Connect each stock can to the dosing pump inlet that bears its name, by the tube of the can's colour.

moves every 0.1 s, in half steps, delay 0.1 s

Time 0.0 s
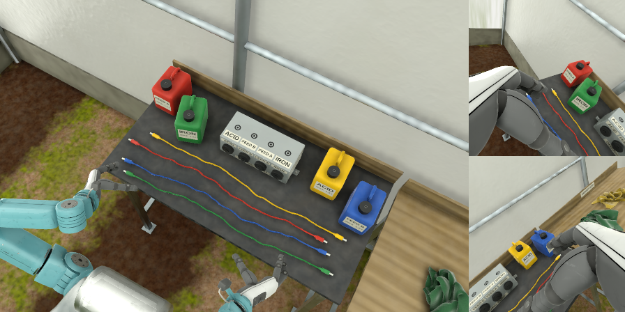C564 R518774308495549587599514498096t515488623i521606624m504606625e541776220 L422789371575554539560470426096t515512623i521394624m504394625e331769332

hold
R499496499 L500496500
R499488499e501496507 L499488499e499488499
R497476497e501490510 L497478497e497476497
R497466497501500499500e500480508 L497466497501500499500e496462496
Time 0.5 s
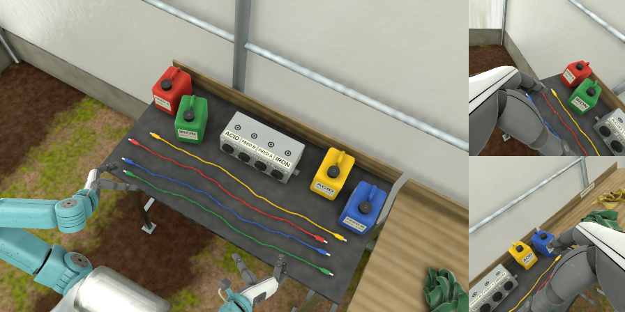C564 R518772308494549587599514499096t515488623i521606624m504606625e541776220 L422787371575554539560470426096t515512623i521394624m504394625e331768332

R499458499e497472505 L499458499e496452493
R499450499e494466505 L499450499e498444489
R499444499e493462504 L499446499e498444489
R500450500e493462501 L500450500e499446490
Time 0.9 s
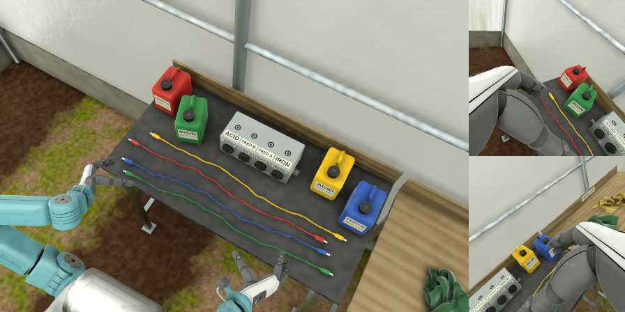C564 R517762307495549587599513499096t515488623i521606624m504606625e541770222 L422778371575553540560470426096t515512623i521394624m504394625e331758330

R500456500e493464498 L500456500e499448493
R500460500e495464497 L500458500e499448493
R500458500e492464497 L500456500e498448491
R500460500e493464495 L500460500e499450493
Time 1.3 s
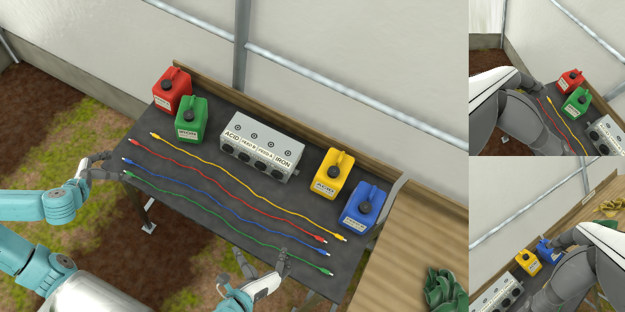C564 R517752307495549587599513499096t515488623i521606624m504606625e539762222 L422768371575553540560470426096t515512623i521394624m504394625e330747328

R501458501e493464498 L500460500e499450493
R501456501e493462498 L500456500e499448493
R500456500e493462498 L500454500e499448493
R500458500e493462495 L500458500e500450494
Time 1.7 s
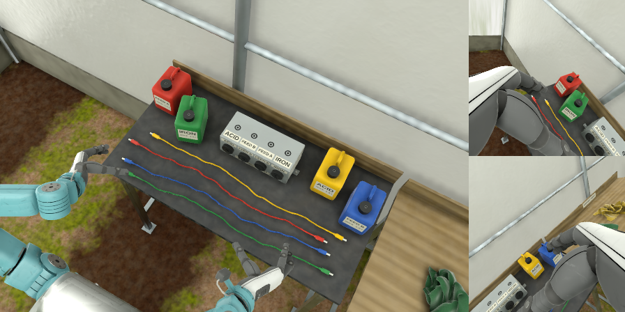C564 R517743307495549587599513499096t515488623i521606624m504606625e538754221 L421759371575553540560470426096t515512623i521394624m504394625e330736327

R500460500e495462497 L501460501e500450494
R501460501e495462497 L501458501e500450494
R501458501e493464498 L500458500e500450494
R501458501e494462500 L500458500e500450494
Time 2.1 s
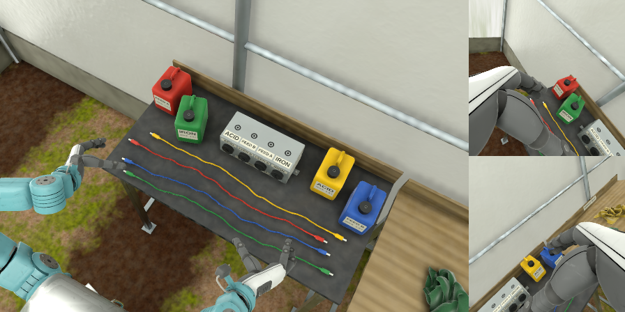C564 R518735308495549587599513499096t515488623i521606624m504606625e536746220 L422750371575553540560470426096t515512623i521394624m504394625e330725325

R500458500e493462498 L501458501e502448496
R500458500e495462497 L501458501e502448496
R501456501e494462500 L501458501e502448496
R501458501e494462500 L501460501e502450496
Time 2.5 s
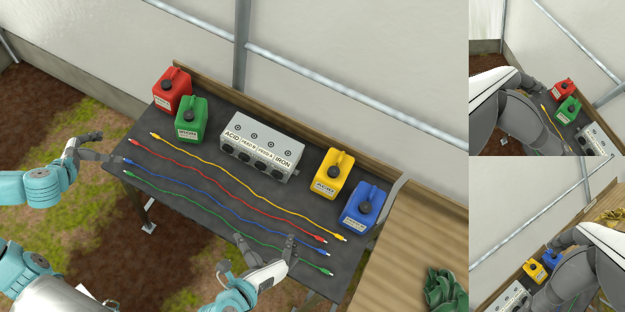C564 R518725308495549587599513499096t515488623i521606624m504606625e535738220 L422741371575553540560470426096t515512623i521394624m504394625e330714324

R501468501499500501500e497468500 L501466501499500501500e501452499
R501478501e499476499 L501476501e501462499
R503488503e500490503 L501488501e500478500
hold
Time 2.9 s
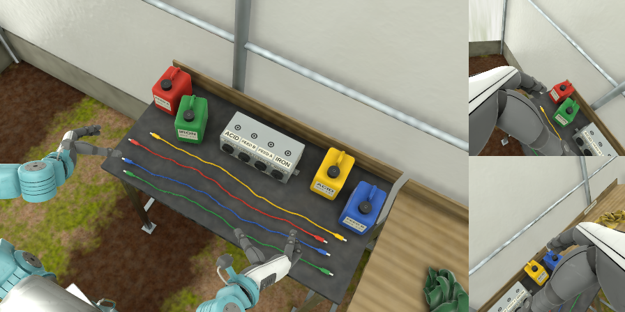C564 R518719308494549587599514499096t515488623i521606624m504606625e534732220 L422734371575554539560470426096t515512623i521394624m504394625e331705324

hold
hold
R499498499
hold
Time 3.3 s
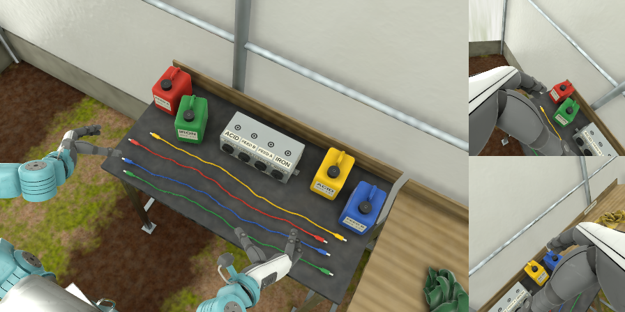C564 R518719308495549587599514498096t515488623i521606624m504606625e534732220 L422735371575554539560470426096t515512623i521394624m504394625e331704324

hold
Li499500500m500507500
Li497500500m500533494
Li495500500m501556473
Li495500500m502552456
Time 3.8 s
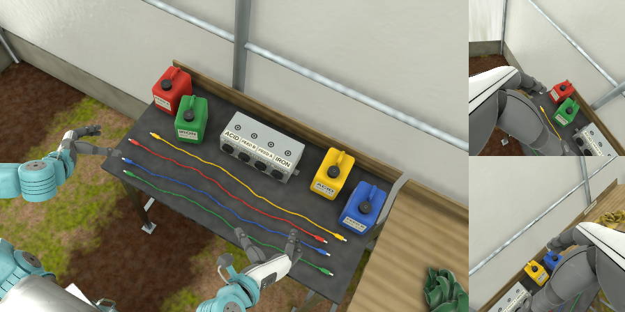C564 R518719308495549587599514498096t515488623i521606624m504606625e534732220 L422734371575554539560470426096t515512623i520394624m504404625e331704324

Lm502530459
Lm501510476
hold
Lm500501494
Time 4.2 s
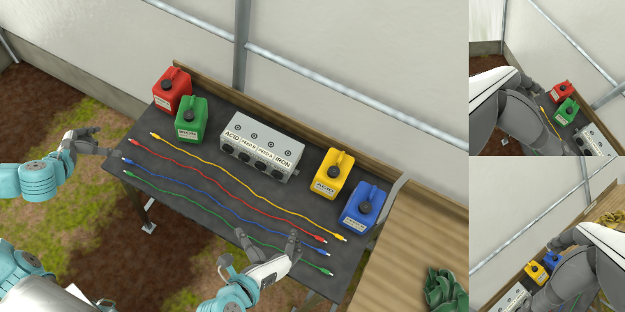C564 R518719308495549587599514498096t515488623i521606624m504606625e534731220 L422734371575554539560470426072t515512623i515395624m506456580e331704324

hold
hold
hold
Rm500499500
Ri498500500m500485500
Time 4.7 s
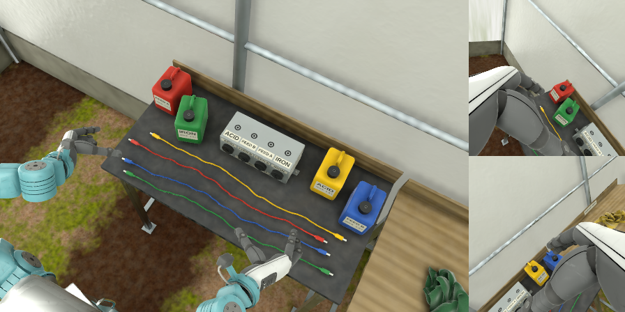C564 R518719308495549587599514498096t515488623i521606624m504606625e534731220 L422734371575554539560470426072t515512623i515395624m506457574e331704324

Ri496500500m500453485
Ri495500500m501444465
Ri496500500m502456453
Rm502480462
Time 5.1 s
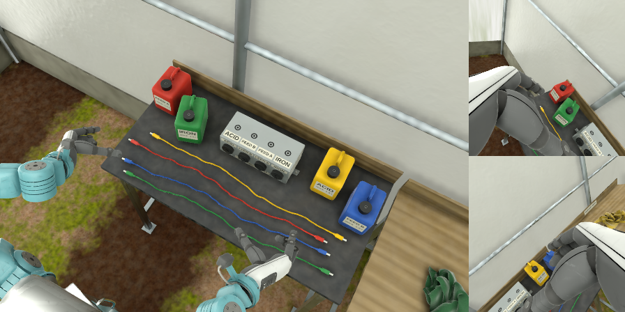C564 R518719308495549587599514498081t515488623i518606624m504563612e534731220 L422734371575554539560470426072t515512623i515395624m506457574e331704324

Rm501494481
Rm501498493
Rm500500498
hold
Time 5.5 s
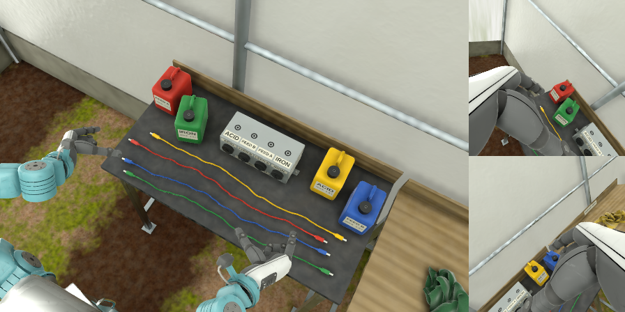C564 R518719308495549587599514498071t515488623i516605624m506543575e534731220 L422734371575554539560470426072t515512623i515395624m506457574e331704324

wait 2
L501502499499502499500
L504506499495504497500
L510512496489506494500
L516520494482510489500
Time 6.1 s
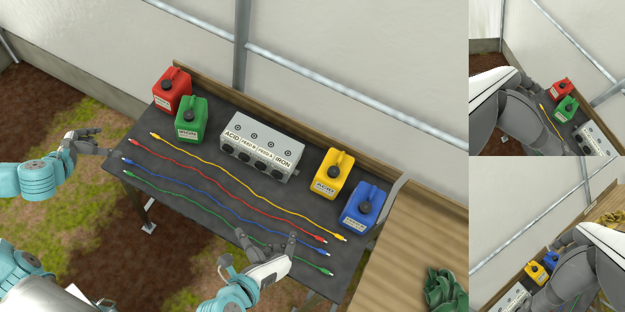C564 R518719308495549587599514498072t515488623i516605624m506544574e534731220 L423735371576553536559467426072t515512623i515395624m506457574e331705325

L523524490475514484500
L529526488470516478500e488530529
L535524482466520474500e487538530
L538522477461522468500e486550539
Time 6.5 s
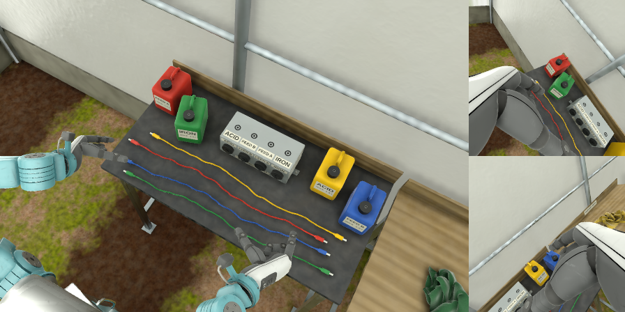C564 R518719308495549587599514498072t515488623i516605624m506544574e534731220 L429740368586548519545447429072t515512623i515395624m506457574e329710330

L541516474457524463500e485562546
L543506476453524456500e485570546
L541496477449524449500e487580546
L538482482447520443500e489588545
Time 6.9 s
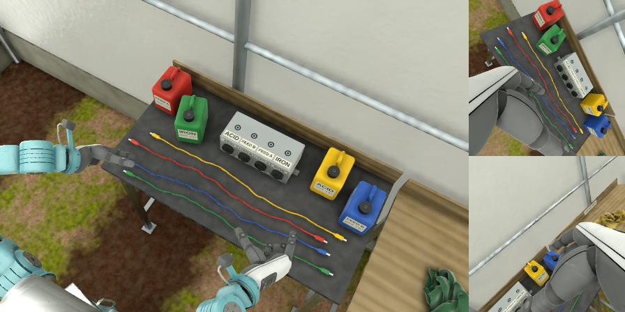C564 R518719308495549587599514498072t515488623i516605624m506544574e534732220 L438742361597523491515417446072t515512623i515395624m506457574e326722339

L532470493446516439500e492598542
L522462510443512433500e495608537
L511456530439506428500
L498458555436498428500
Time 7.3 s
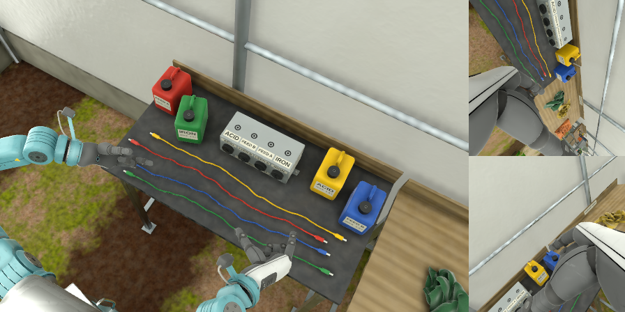C564 R518719308495549587599514498072t515488623i516605624m506544574e534732220 L444733361594471481468406485072t515512623i515395624m506457574e324741347

L483468580433490428500e509624513
L468486603431482428500e513632502
L457514621426474432500e519634491
L450552633421468439500e524630479
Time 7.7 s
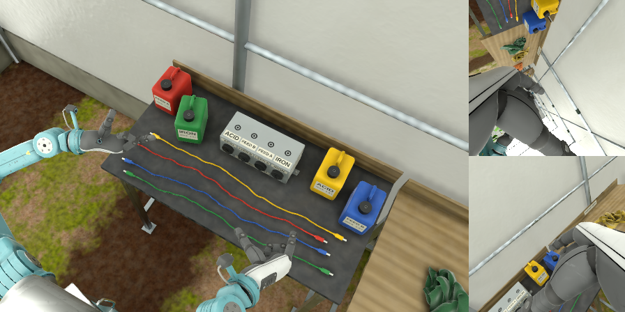C564 R518719308495549587599514498072t515488623i516605624m506544574e534731220 L438726380566427515425437521072t515512623i515395624m506457574e326767350

L445590637418464447500
L444630630415462455500
L448666613410462462500
L459698587408464469500e540606440
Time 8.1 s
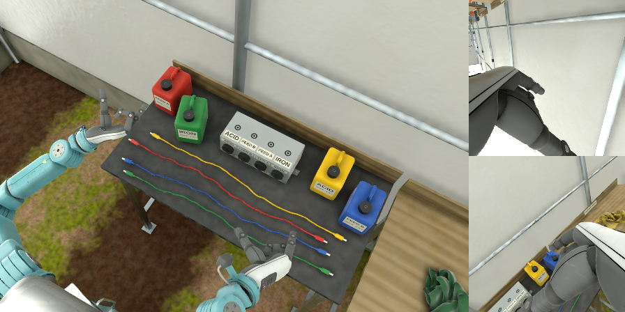C564 R518719308495549587599514498072t515488623i516605624m506544574e534731220 L426748411528437572404483523072t515512623i515395624m506457574e332793344

L473722556408470478500e548602433
L489738521406476485500e550590426
L498742489402478489500e548574428
L496716474403476487500e541550447
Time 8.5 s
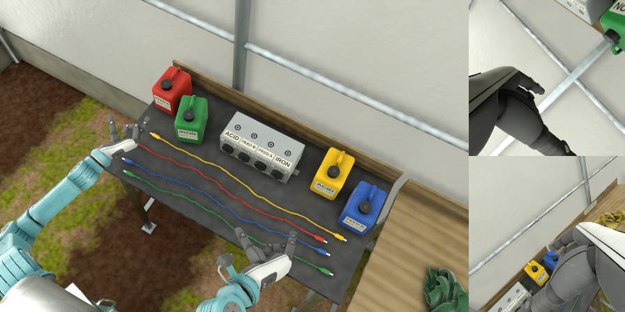C564 R518719308495549587599514498072t515488623i516605624m506544574e534731220 L420797421504495600400507505072t515512623i515395624m506457574e341814330

L483668478414468485500e528526475
L468620485427460484500e519510497
L463592485439456485500e512504505
L461576484448456487500e511502506
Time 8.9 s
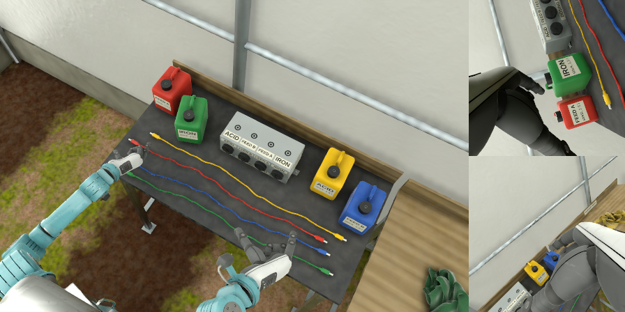C564 R518719308495549587599514498072t515488623i516605624m506544574e534731220 L415833416485552584404512475072t515512623i515395624m506457574e348822323

L464564481455456489500e510502505
L467554478462458491500e510502505
L470544478471462491500e508502503
L473534481478466493500e507502502
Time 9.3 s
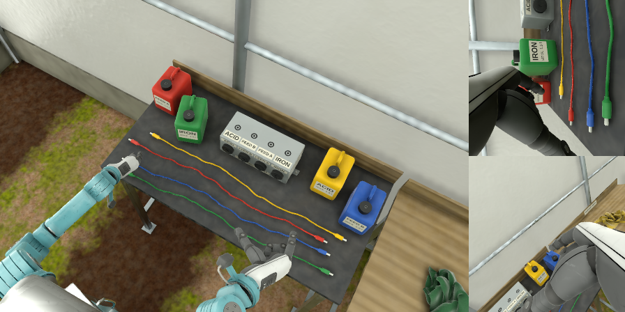C564 R518719308495549587599514498072t515488623i516605624m506544574e534731220 L407847411468576556417506444072t515512623i515395624m506457574e350822324

L478526485482472495500e507502502
L485520486486478496500e505500503
L489514491490484498500e504500502
L493506495e501500501
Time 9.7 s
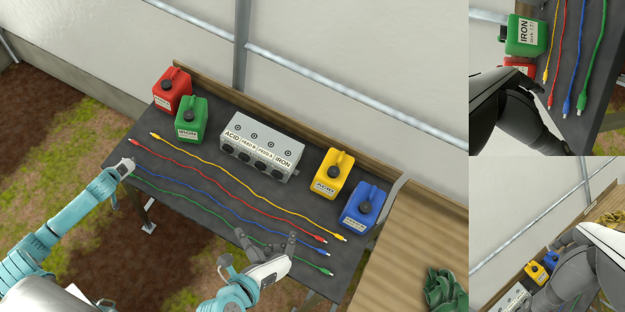C564 R518719308495549587599514498072t515488623i516605624m506544574e534731220 L403852407461583540430501429072t515512623i515395624m506457574e351822324

L497502497497496500500
hold
L500500500500500500500
hold
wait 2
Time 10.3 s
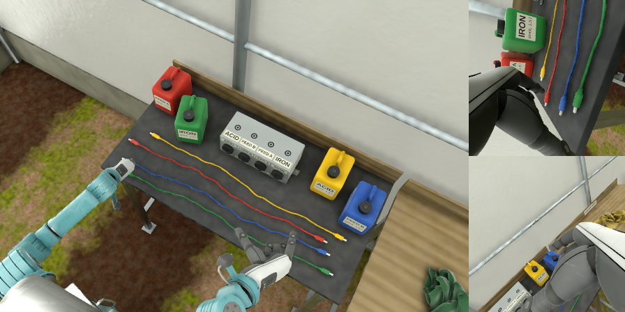C564 R518719308495549587599514498072t515488623i516605624m506544574e534731220 L402853407461584537431500427072t515512623i515395624m506457574e351823324

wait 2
R497504503500498503500
R494512508500496506500
R488520513500490508500
R479530519499486514500e506516500
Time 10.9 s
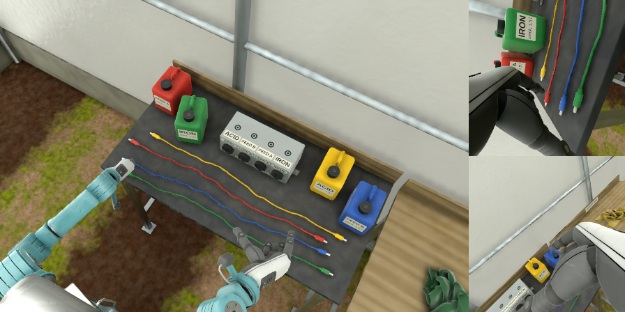C564 R517721309491549587599516501072t515488623i516605624m506544574e535732221 L402853407461584537431500427072t515512623i515395624m506457574e351822324

R470542524499482523500e507520499
R463550528500478530500e508528500
R453556528499474535500e511538501
R445560528499470544500e511544501
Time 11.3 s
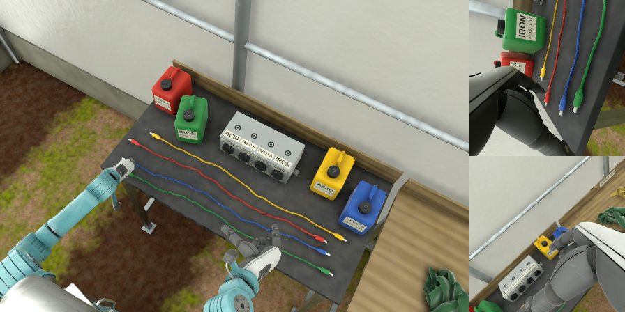C564 R510730314471546584593533514072t515488623i516605624m506544574e536736221 L402853407461584537431500427072t515512623i515395624m506457574e351822324

R435560526500470551500e511548501
R429556520501472561500e510550496
R424550514502472568500e509556495
R424542508501474577500e507564493
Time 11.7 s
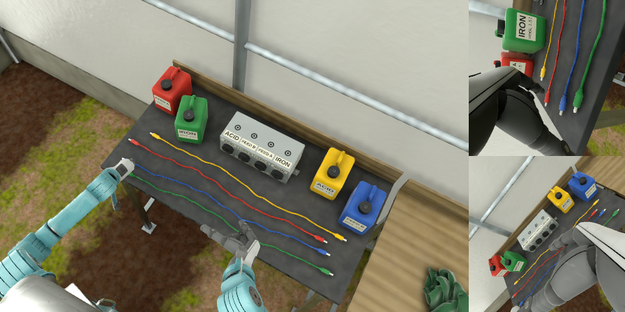C564 R494741319439527575568565532072t515488623i516605624m506544574e538746221 L402853407461584537431500427072t515512623i515395624m506457574e351822324

R429530504501478585500e505564490
R440516502500484594500e502566487
R456504502498490600500e500570484 L500500500
R473490505499494605500e495572488
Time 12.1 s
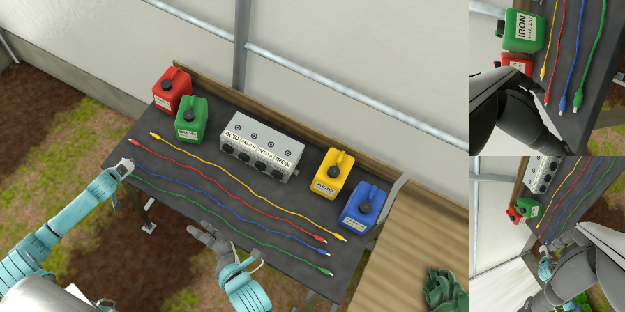C564 R480745320426482565512591539072t515488623i516605624m506544574e539759220 L402853407461584537431500427072t515512623i515395624m506457574e351822324

R485470513507496604500e490576501
R497454521514500603500e482582519
R520450528517506603500e474588528
R548460530515512604500e464594529
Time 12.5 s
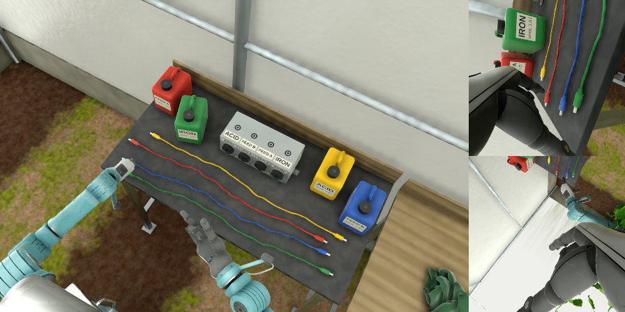C564 R479736323459432561446572545072t515488623i516605624m506544574e537775220 L402853407461584537431500427072t515512623i515395624m506457574e351823324

R578482530511520605500
R603514529504528606500
R617552527498534606500e443594511
R622590520490538606500e434592507
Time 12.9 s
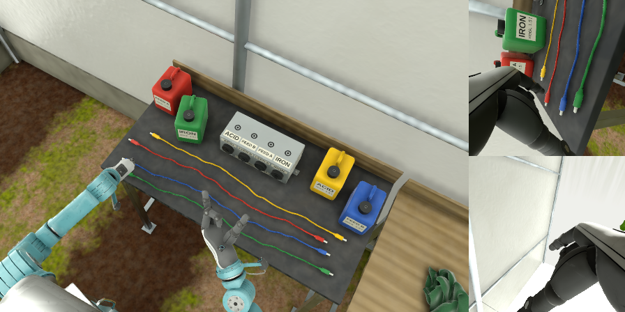C564 R499734329528422557421515559072t515488623i516605624m506544574e529793225 L402853407461584537431500427072t515512623i515395624m506457574e351822324

R618626510481542602500e429588501
R605658498474542598500e427580496
R587682484469542595500e424572490
R577696463468544593500e430560482
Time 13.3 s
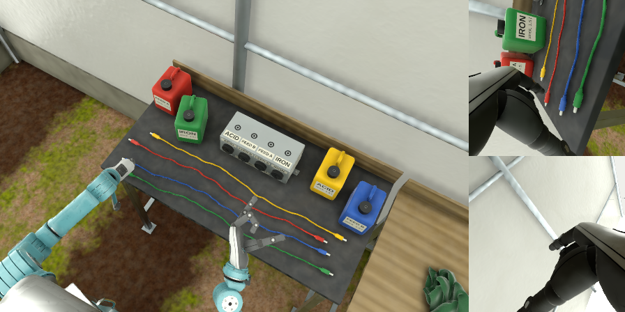C564 R525764330584473547447474581072t515488623i516605624m506544574e515812225 L402853407461584537431500427072t515512623i515395624m506457574e351822324

R577698439469546592500e448542471
R579688414473550591500e468526461
R570670395479554585500e481516458
R552652387483556577500e488512460
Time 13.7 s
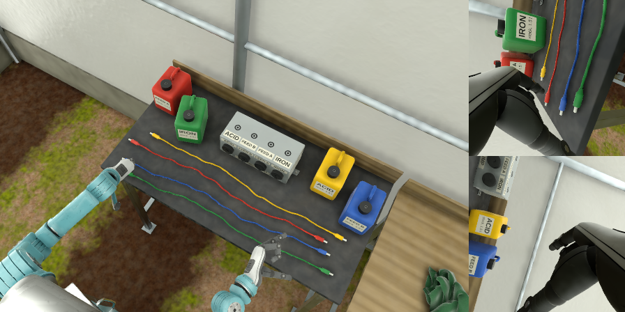C564 R541807314590540515497472596072t515488623i516605624m506544574e504821219 L402853407461584537431500427072t515512623i515395624m506457574e351822324

R534634387485554567500e491508463
R518614391484552557500e491506465
R505594397484548549500e490504471
R496576408486544542500e492502475
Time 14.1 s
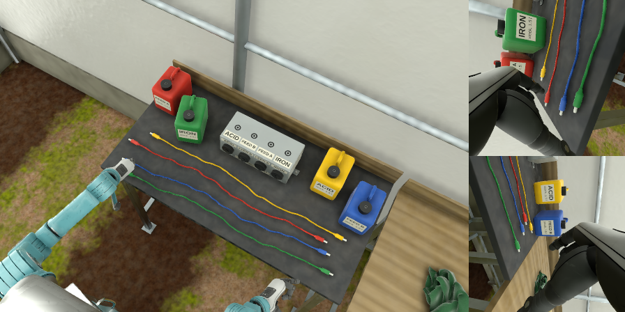C564 R546836289561576479542492590072t515488623i516605624m506544574e502823210 L402853407461584537431500427072t515512623i515395624m506457574e351822324

R493560420487538533500e494502478
R491546433489532526500e495502483
R489534448490524519500e497502487
R492522464494516514500e498500491
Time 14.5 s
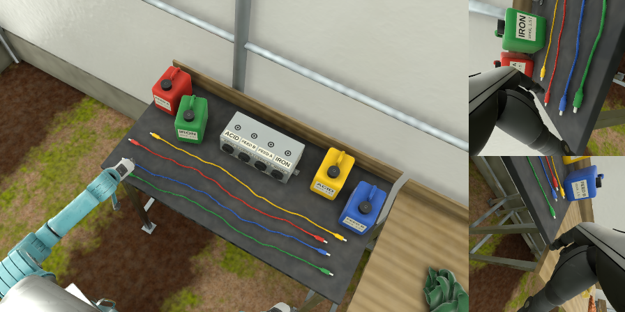C564 R543848272534585460564511576072t515488623i516605624m506544574e500823205 L402853407461584537431500427072t515512623i515395624m506457574e351822324

R496512480497510508500e499500496
hold
hold
R500500500
